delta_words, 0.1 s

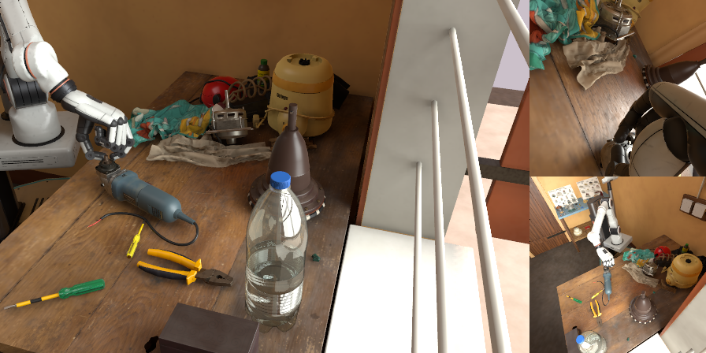R -378 688 1055, 5 96 -29, 98 1 19, 0, tips 23 53 155, 26 79 157, 9 63 90, -14 58 81, -31 59 73. Base. Camera 1511, 2 56 83, 100 -3 0

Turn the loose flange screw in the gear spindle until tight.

R right 1 down 1 tipaway 1 ccw 9t500500500i500500500m500499511r500499508l500498504 B500500500
